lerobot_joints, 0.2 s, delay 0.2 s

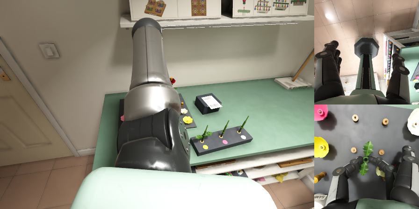R joints -25 112 -72 74 11 58 80, 116 -723 28, -7 37 -93, 92 38 8, 10, tips 0 -16 144, 23 88 141, 0 11 146, -23 84 143. L joints 137 13 -114 99 -71 44 -96, 484 33 334, 0 0 -100, 0 -100 0, 126, tips 0 76 145, 23 -74 147, 0 -74 147, -23 -74 147. Torso joints 668. Base. Head -86 41. Camera 59 -87 643, 5 -75 -65, -100 -7 0
{"right_j1.pos": -24.7, "right_j2.pos": 112.3, "right_j3.pos": -71.6, "right_j4.pos": 73.9, "right_j5.pos": 10.6, "right_j6.pos": 57.9, "right_j7.pos": 80.2, "right_grip.pos": 8, "right_thumb_x.pos": 0.0, "right_thumb_y.pos": -16.4, "right_thumb_z.pos": 144.5, "right_index_x.pos": 23.0, "right_index_y.pos": 87.8, "right_index_z.pos": 140.6, "right_middle_x.pos": 0.0, "right_middle_y.pos": 11.0, "right_middle_z.pos": 145.7, "right_ring_x.pos": -23.0, "right_ring_y.pos": 84.0, "right_ring_z.pos": 142.8, "left_j1.pos": 137.4, "left_j2.pos": 12.6, "left_j3.pos": -114.0, "left_j4.pos": 98.7, "left_j5.pos": -70.9, "left_j6.pos": 43.7, "left_j7.pos": -96.3, "left_grip.pos": 100, "left_thumb_x.pos": 0.0, "left_thumb_y.pos": 75.7, "left_thumb_z.pos": 144.9, "left_index_x.pos": 23.0, "left_index_y.pos": -74.0, "left_index_z.pos": 146.6, "left_middle_x.pos": 0.0, "left_middle_y.pos": -74.0, "left_middle_z.pos": 146.6, "left_ring_x.pos": -23.0, "left_ring_y.pos": -74.0, "left_ring_z.pos": 146.6, "t1.pos": 667.9, "forward.pos": 0.0, "left.pos": 0.0, "turn_left.pos": 0.0, "pan.pos": -85.8, "tilt.pos": 40.7}

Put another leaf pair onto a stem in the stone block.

{"right_j1.pos": -22.1, "right_j2.pos": 117.3, "right_j3.pos": -76.1, "right_j4.pos": 78.1, "right_j5.pos": 12.6, "right_j6.pos": 58.7, "right_j7.pos": 78.2, "right_grip.pos": 0, "right_thumb_x.pos": 0.0, "right_thumb_y.pos": -12.4, "right_thumb_z.pos": 142.5, "right_index_x.pos": 23.0, "right_index_y.pos": 82.6, "right_index_z.pos": 143.3, "right_middle_x.pos": 0.0, "right_middle_y.pos": 6.2, "right_middle_z.pos": 143.9, "right_ring_x.pos": -23.0, "right_ring_y.pos": 82.3, "right_ring_z.pos": 142.9, "left_j1.pos": 137.4, "left_j2.pos": 12.7, "left_j3.pos": -114.0, "left_j4.pos": 98.8, "left_j5.pos": -70.9, "left_j6.pos": 43.7, "left_j7.pos": -96.3, "left_grip.pos": 100, "left_thumb_x.pos": 0.0, "left_thumb_y.pos": 75.7, "left_thumb_z.pos": 144.9, "left_index_x.pos": 23.0, "left_index_y.pos": -74.0, "left_index_z.pos": 146.6, "left_middle_x.pos": 0.0, "left_middle_y.pos": -74.0, "left_middle_z.pos": 146.6, "left_ring_x.pos": -23.0, "left_ring_y.pos": -74.0, "left_ring_z.pos": 146.6, "t1.pos": 668.0, "forward.pos": 0.0, "left.pos": 0.0, "turn_left.pos": 0.0, "pan.pos": -85.8, "tilt.pos": 40.7}
